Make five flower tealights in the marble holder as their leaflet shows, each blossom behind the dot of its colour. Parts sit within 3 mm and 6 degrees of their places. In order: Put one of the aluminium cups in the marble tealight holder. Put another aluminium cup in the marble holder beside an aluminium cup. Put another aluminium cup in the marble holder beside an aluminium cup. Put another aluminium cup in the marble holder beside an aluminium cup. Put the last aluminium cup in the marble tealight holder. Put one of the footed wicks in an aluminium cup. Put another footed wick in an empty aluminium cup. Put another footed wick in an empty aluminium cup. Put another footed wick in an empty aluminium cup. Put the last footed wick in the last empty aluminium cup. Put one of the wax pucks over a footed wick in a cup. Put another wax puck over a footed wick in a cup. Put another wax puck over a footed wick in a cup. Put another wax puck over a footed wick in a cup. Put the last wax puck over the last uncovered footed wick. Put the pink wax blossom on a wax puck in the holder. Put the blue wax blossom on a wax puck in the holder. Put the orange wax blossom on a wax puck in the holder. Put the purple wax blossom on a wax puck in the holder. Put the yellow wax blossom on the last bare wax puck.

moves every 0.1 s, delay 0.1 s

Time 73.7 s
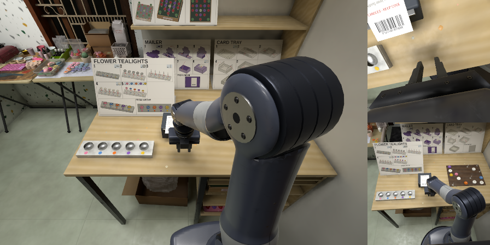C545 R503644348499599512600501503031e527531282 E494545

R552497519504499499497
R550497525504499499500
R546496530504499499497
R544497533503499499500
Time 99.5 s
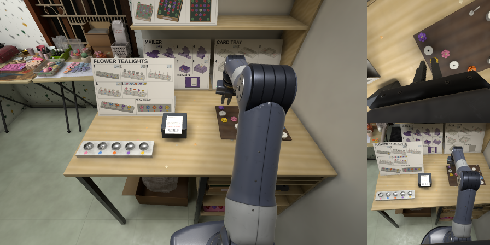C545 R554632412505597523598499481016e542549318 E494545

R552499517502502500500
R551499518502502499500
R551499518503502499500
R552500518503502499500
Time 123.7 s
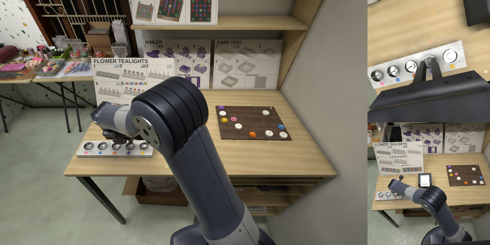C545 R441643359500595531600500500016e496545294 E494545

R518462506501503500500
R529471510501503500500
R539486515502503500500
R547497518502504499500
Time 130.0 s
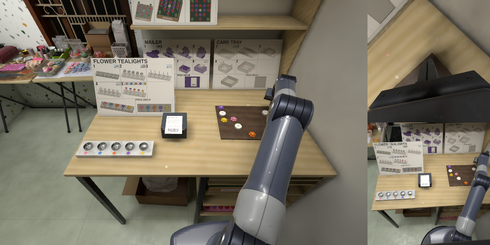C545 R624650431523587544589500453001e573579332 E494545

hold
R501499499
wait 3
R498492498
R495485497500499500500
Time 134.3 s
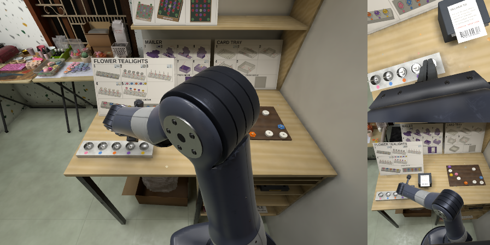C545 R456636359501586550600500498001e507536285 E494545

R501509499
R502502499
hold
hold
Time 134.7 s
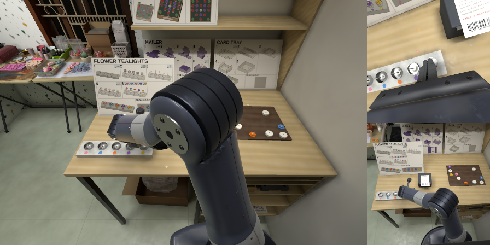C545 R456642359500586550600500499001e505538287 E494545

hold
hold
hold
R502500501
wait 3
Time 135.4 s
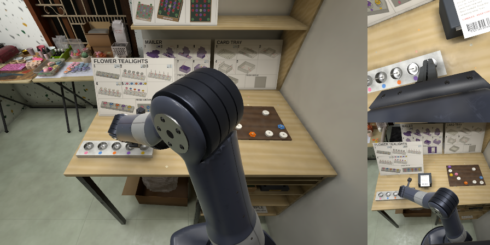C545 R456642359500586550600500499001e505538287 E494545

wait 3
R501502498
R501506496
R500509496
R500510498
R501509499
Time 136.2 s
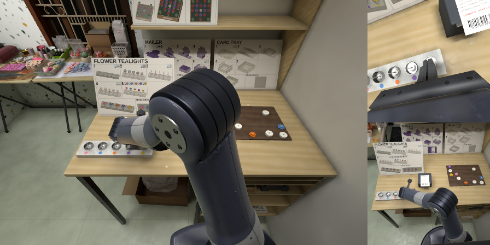C545 R456644358500586550600500499001e504538287 E494545

R501507499
R501504499
R501501500500499500515
hold
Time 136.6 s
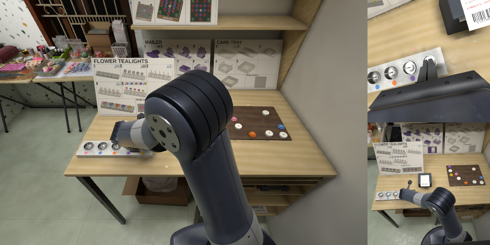C545 R456648358500586550600500499001e503539288 E494545

hold
hold
hold
hold
R501493499
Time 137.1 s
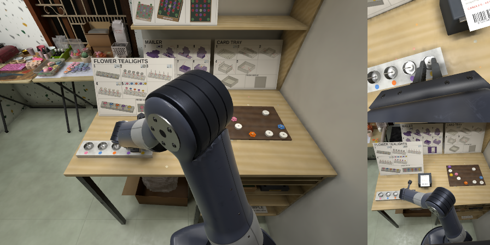C545 R456648358500587550600500500016e503539289 E494545

R502484500
R506473503499500500500
R513467507498501500528
R524471514498501500500
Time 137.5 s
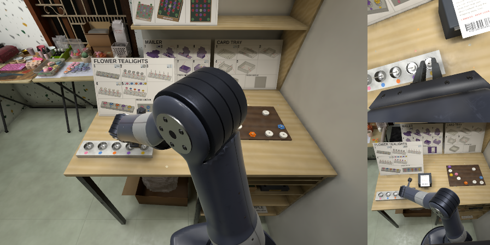C545 R457639359500587549600500500016e506537286 E494545

R534481520498500500500
R541491524497500500500
R544497525497500500500
R544499526497500500500
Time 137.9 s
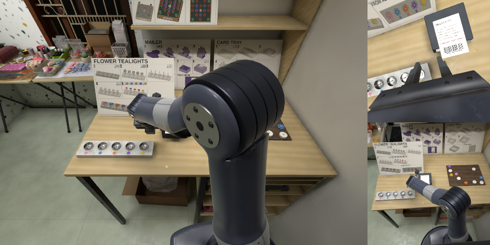C545 R472632368500589546600500500044e515534285 E494545

R545498527497500500500
R545498527497500500500
R545498527497500500500
R545499526497500499500
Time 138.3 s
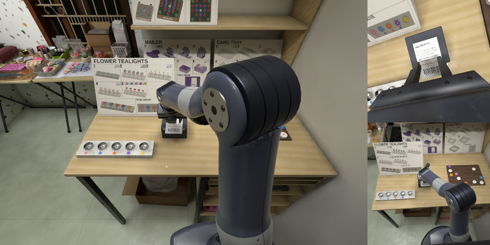C545 R491632380500591541600501500044e521534290 E494545

R545498526497500499500
R545499526497500500500
R545499527497501500500
R544498526497501499500
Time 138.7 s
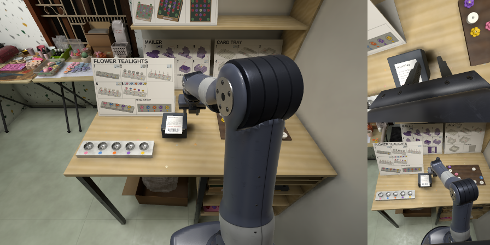C545 R511632392499593536600501500044e527536297 E494545

R544498526497500499500
R545498526497500500500
R545499527497500500500
R544499526497500500500
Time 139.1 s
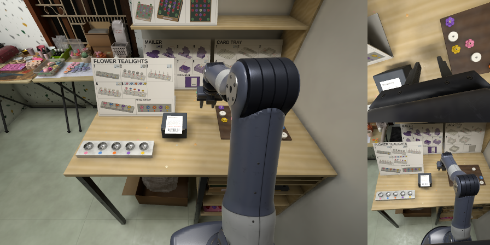C545 R530631404500595532600500500044e533541307 E494545

R543500525497500500500
R539507523498500500500
R532517519498500499500
R522528512497501499500
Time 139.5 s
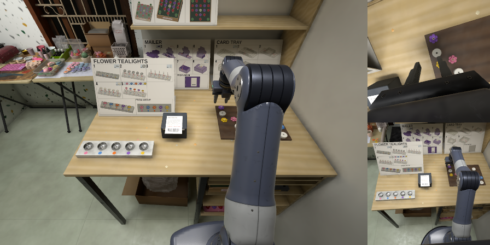C545 R548633415499596527600500500044e541549318 E494545

R513536506497501500500
R506530503499500500500
R502519500
R500508499
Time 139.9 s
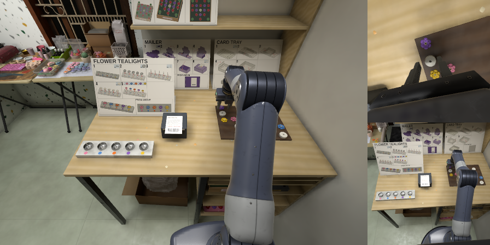C545 R553647418500597524600500500044e544557326 E494545

R500502499
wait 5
R499498498
hold
hold
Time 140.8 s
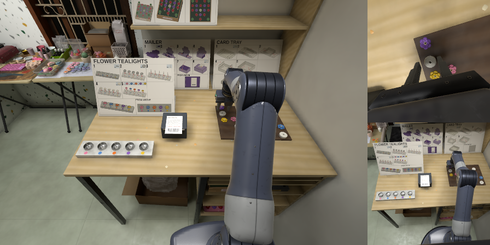C545 R552648418500597524600500500044e544558326 E494545

hold
R501503499
R501507498
R501510497
R500511498
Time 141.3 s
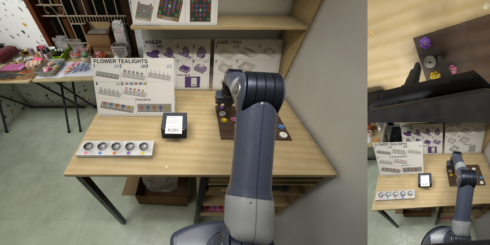C545 R553650418500597524600500500044e544558327 E494545

R500510499
R500507499
hold
R500500499
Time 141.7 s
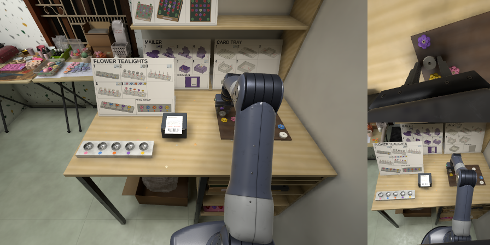C545 R553654417500597524600500500044e544560328 E494545

R500500499500500500497
hold
hold
R501498499500500500497
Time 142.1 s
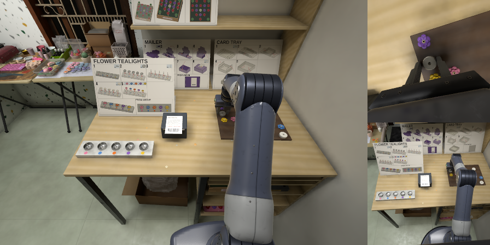C545 R553655417500597524600500500041e544560328 E494545

hold
R500499499500500500497
hold
R500499499500500500497
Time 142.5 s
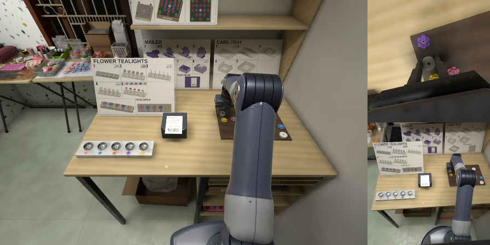C545 R553654417500597524600500500035e544560328 E494545

hold
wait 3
R500492499
R500483499
R498469499501499500500
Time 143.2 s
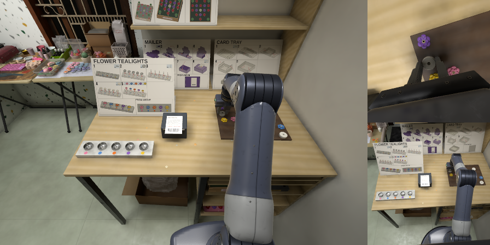C545 R553653417500597524600500500034e544559328 E494545

R496458498500498500500
R489454495500497500500
R482457493500496500500
R472471489500496500500
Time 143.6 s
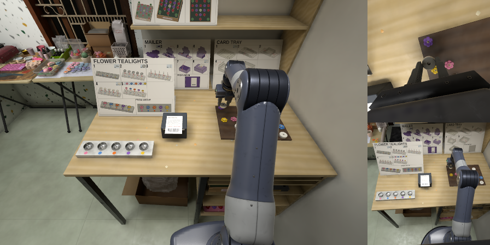C545 R550637417500597524600500503034e543554322 E494545

R463485486500496500500
R455495484500496500500
R452499482500496500500
R450501481500495501500
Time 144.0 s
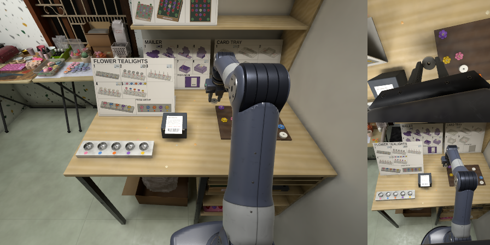C545 R535629411498597524600500509034e536548316 E494545

R449501481500495501500
R449501481500496500500
R450501482500496500500
R450501482500495501500
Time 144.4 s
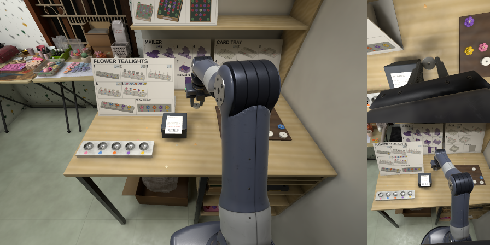C545 R512630403497597524599500515034e528544310 E494545

R450501481500495501500
R450502481499495500500
R449501482500496500500
R450501482500496500500
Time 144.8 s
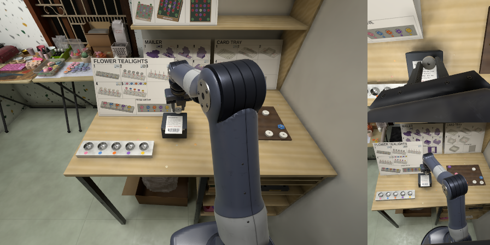C545 R490631395495597524597500523034e519543307 E494545

R450501481500495501500
R450501482500495501500
R450501482500496501500
R450501481500496500500
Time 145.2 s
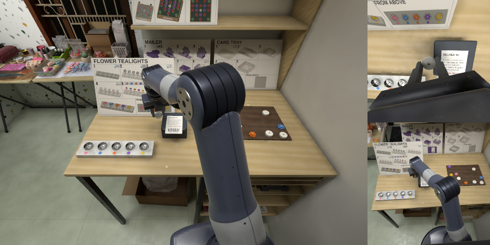C545 R468631387493597523596500529034e511544305 E494545

R450501481500495500500
R450501482500495501500
R451501482500495501500
R450501481500495500500
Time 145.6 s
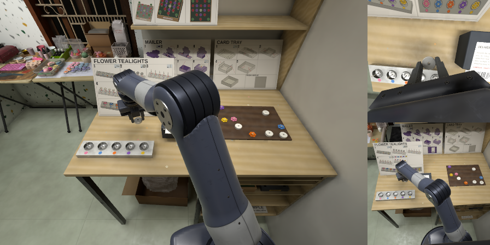C545 R446632379492597523594500535034e501547304 E494545

R450501481500496500500
R451501482500496501500
R451501482500495501500
R450501482500495501500
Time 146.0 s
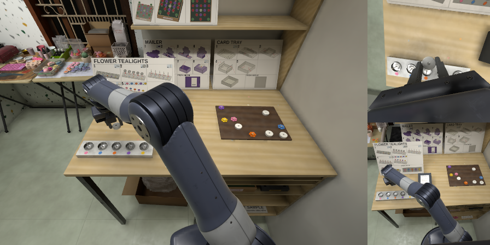C545 R423633371491597522591499541034e489554303 E494545

R450502482500496500500
R453503482500496500500
R459506484500496501500
R473508490
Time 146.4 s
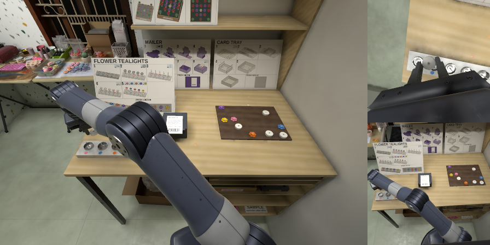C545 R401634363489597521588499547034e476565302 E494545

R486510495
R495506497
hold
hold
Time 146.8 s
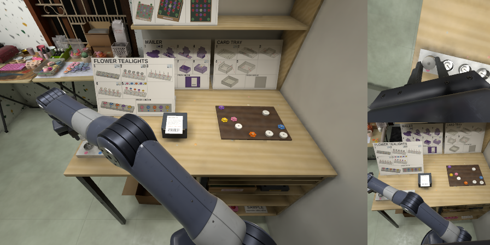C545 R393638360488597521587500549034e471572302 E494545

R501499500
hold
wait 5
R502499499
hold
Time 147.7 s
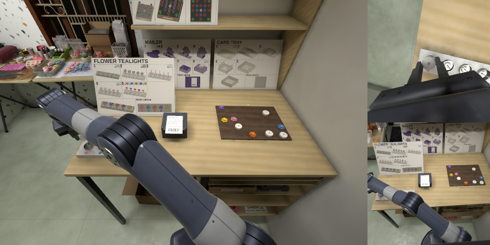C545 R393638360488597521587500549034e471572302 E494545

hold
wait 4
R502501497
R502504494
R502505493
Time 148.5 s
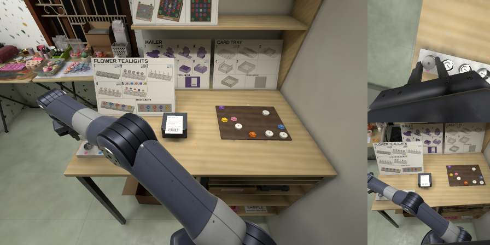C545 R394639360488597521587500549034e471571302 E494545

R502506495
R502510498
R501513499500499500500
R501515500
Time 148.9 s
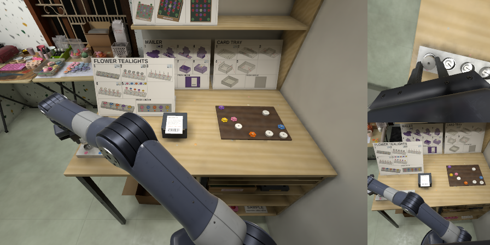C545 R394642358488597521587500549034e472570301 E494545

R501514500
R501510500
R501506499
R501503499
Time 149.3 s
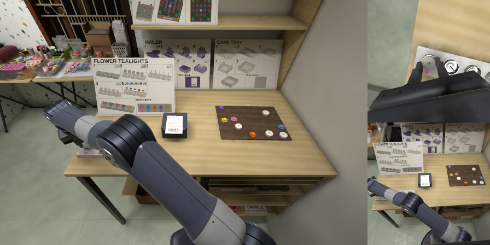C545 R394648358488597521587500550034e471572302 E494545

R501501499500500500509
hold
hold
hold
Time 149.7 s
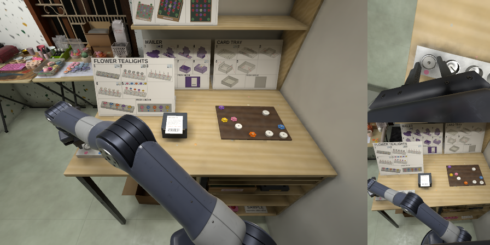C545 R394649358488597521587500550043e471572302 E494545

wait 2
R501492500
R502483500
R508472500500501500500
R516466502499502500500
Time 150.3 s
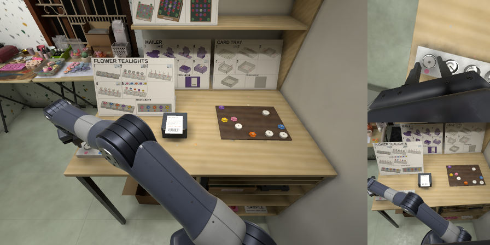C545 R394646358488597521587500550043e471571302 E494545

R529471505499503500500
R541482507498503499500
R550490508498503499500
R553496509498503499500
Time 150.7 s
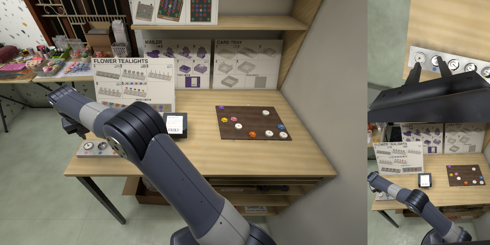C545 R405635360489597520588500547043e480561301 E494545

R554498509498504499500
R553498510498504499500
R553498510498504499500
R554498509498504499500
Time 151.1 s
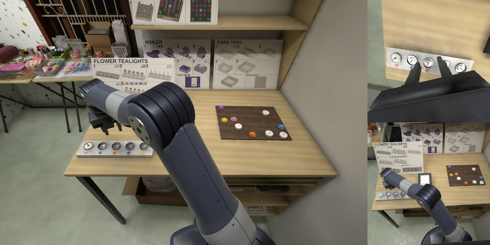C545 R428634365491598517591501542043e493550300 E494545

R553498509498504500500
R553498509498503499500
R554498509498503499500
R554498509498504499500
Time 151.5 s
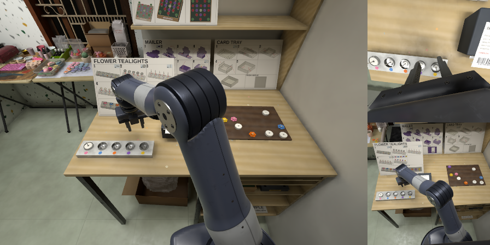C545 R451633369493599515593502537043e505543300 E494545

R554498509498504499500
R554499510498504499500
R553498510498504499500
R553498509498504499500
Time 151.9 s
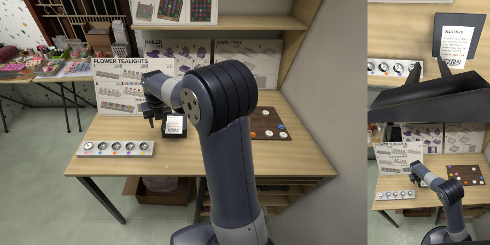C545 R475633374494599512595502531043e515540299 E494545

R553498508498503499500
R553499509499503499500
R552499510499504499500
R554498510498504499500
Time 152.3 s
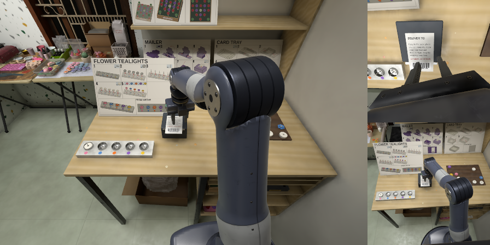C545 R498633378495599510596502526043e524538300 E494545

R554498509498504499500
R553499509498504499500
R552499509498503499500
R553498509498503498500
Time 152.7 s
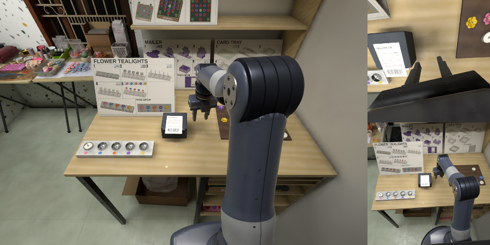C545 R521632383496600507598502520043e531539302 E494545

R553498509498504498500
R553499509498504499500
R553499509499504499500
R552500509499504499500
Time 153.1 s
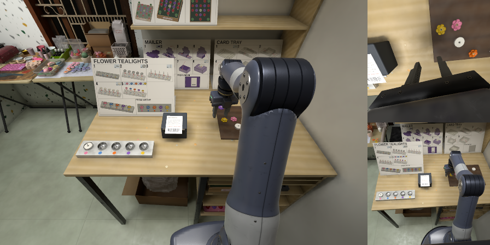C545 R544632387498600504599501515043e540541307 E494545

R547506508498503499500
R539516507498503499500
R527528504499503499500
R516536502499503499500
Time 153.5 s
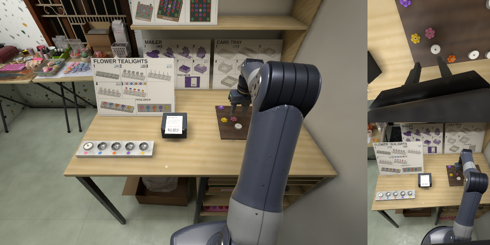C545 R564635391499600501599501510043e548547313 E494545

R507531501
R503521500
R501509499
hold
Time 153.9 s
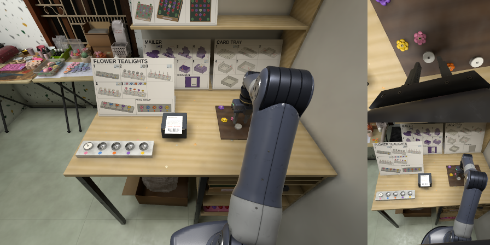C545 R569648392500600500600500507043e551552319 E494545

hold
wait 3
R499499499
hold
R499499499
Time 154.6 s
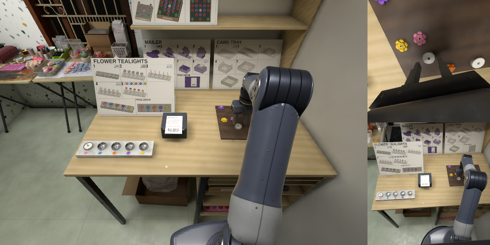C545 R569649392500600500600500507043e551552319 E494545

hold
hold
R500508500
R501516501
R501515501
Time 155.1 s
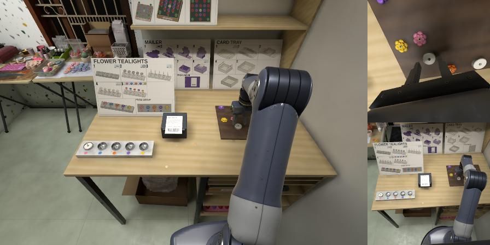C545 R569651392500600500600500507043e551552320 E494545

R501508500
R500504499
hold
hold
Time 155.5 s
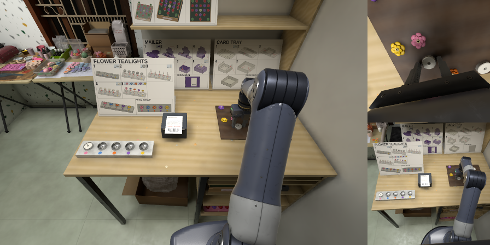C545 R569655393500600500600500507043e552554321 E494545

R500499499500501500497
hold
R500499499500500500497
hold
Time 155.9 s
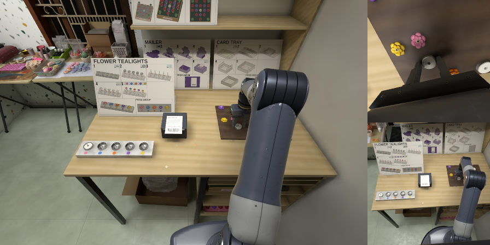C545 R569655393500600500600500506038e552554321 E494545

R500499500500500500497
hold
R500500499500500500497
hold
hold
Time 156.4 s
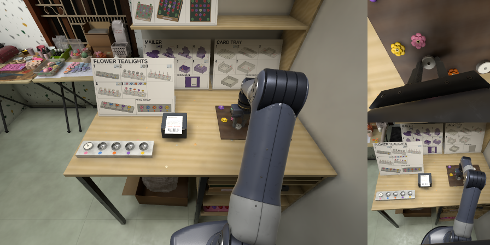C545 R569655393500600500600500507034e552554322 E494545

hold
R500493499
R500484499
R498470499
R496459498
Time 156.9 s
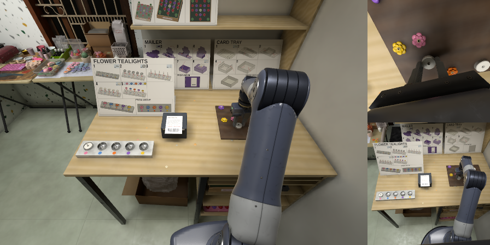C545 R569652393500600500600500507034e551553320 E494545

R490454497
R482456496
R472468494500501500500
R464482492
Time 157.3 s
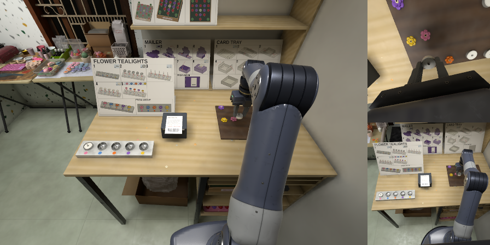C545 R564634392500600500600500507034e548547314 E494545

R456494491
R451499490
R449500489500501500500
R449500489
